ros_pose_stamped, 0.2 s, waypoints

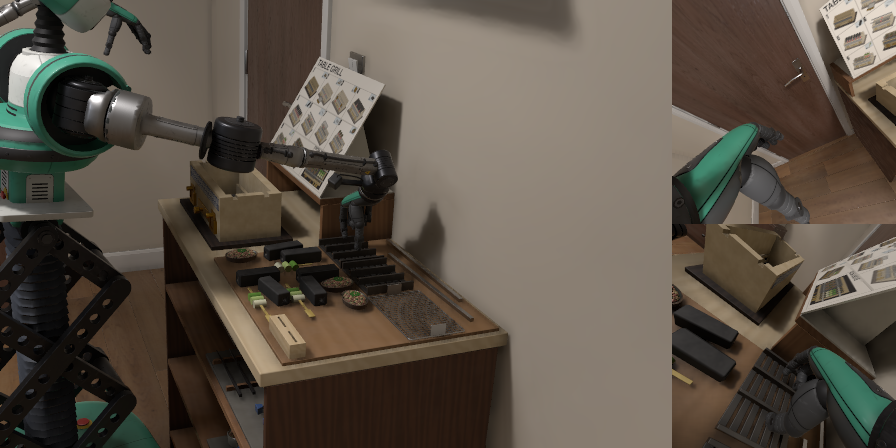R 600 -324 868, -1 0 -100, 18 98 -1, 40, tips 15 9 124, 15 84 126, 6 44 74, -10 40 66, -22 39 60. L 364 497 1188, 0 0 -100, -100 0 0, 96, tips 15 12 123, 21 -106 124, 4 -106 125, -13 -107 122, -28 -104 102. Base. Camera -363 -1726 1525, 51 79 -34, 84 -53 5
right_pose: {position: {x: 0.6001, y: -0.3235, z: 0.8685}, orientation: {x: -0.088, y: -0.996, z: 0.002, w: 0.006}}
right_gripper: {position: 0.0395}
right_thumb: {thumb_x: 0.0153, thumb_y: 0.0092, thumb_z: 0.1244}
right_index: {index_x: 0.0154, index_y: 0.0837, index_z: 0.1256}
right_middle: {middle_x: 0.0063, middle_y: 0.0438, middle_z: 0.0742}
right_ring: {ring_x: -0.0098, ring_y: 0.0400, ring_z: 0.0659}
right_little: {little_x: -0.0216, little_y: 0.0386, little_z: 0.0595}
left_pose: {position: {x: 0.3638, y: 0.4975, z: 1.1885}, orientation: {x: 0.707, y: -0.707, z: 0.000, w: 0.000}}
left_gripper: {position: 0.0960}
left_thumb: {thumb_x: 0.0151, thumb_y: 0.0120, thumb_z: 0.1231}
left_index: {index_x: 0.0211, index_y: -0.1057, index_z: 0.1242}
left_middle: {middle_x: 0.0040, middle_y: -0.1062, middle_z: 0.1253}
left_ring: {ring_x: -0.0125, ring_y: -0.1069, ring_z: 0.1215}
left_little: {little_x: -0.0281, little_y: -0.1044, little_z: 0.1022}
base: {forward: 0.0000, left: 0.0000, turn_left: 0.000}

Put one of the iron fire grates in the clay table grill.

right_pose: {position: {x: 0.5998, y: -0.3238, z: 0.8514}, orientation: {x: -0.088, y: -0.996, z: 0.002, w: 0.006}}
right_gripper: {position: 0.0392}
right_thumb: {thumb_x: 0.0154, thumb_y: 0.0098, thumb_z: 0.1243}
right_index: {index_x: 0.0154, index_y: 0.0839, index_z: 0.1256}
right_middle: {middle_x: 0.0063, middle_y: 0.0434, middle_z: 0.0742}
right_ring: {ring_x: -0.0099, ring_y: 0.0409, ring_z: 0.0653}
right_little: {little_x: -0.0213, little_y: 0.0386, little_z: 0.0595}
left_pose: {position: {x: 0.3639, y: 0.4974, z: 1.1888}, orientation: {x: 0.707, y: -0.707, z: 0.000, w: 0.000}}
base: {forward: 0.0003, left: 0.0000, turn_left: 0.000}
